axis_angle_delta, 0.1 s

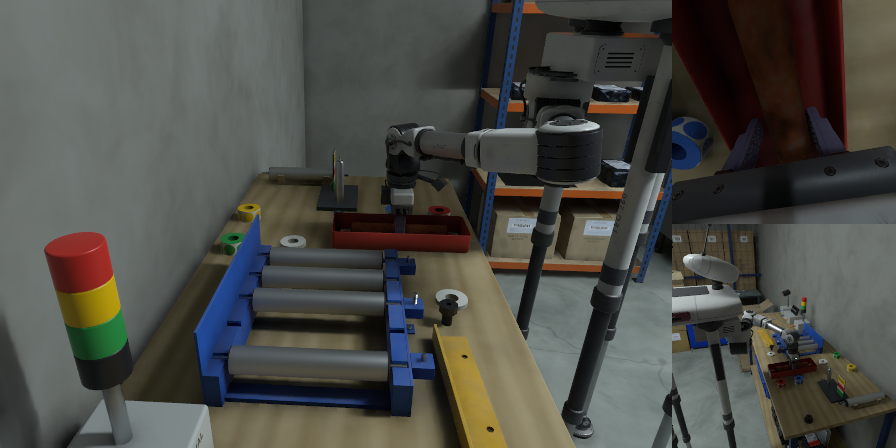R 570 29 20, -1 -1 -100, 12 99 -1, 53. Base. Camera 773 1018 500, -5 -91 -42, -100 5 1

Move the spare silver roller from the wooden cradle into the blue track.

position: -0.1 0.0 0.2
base: 0.0 0.0 0.0
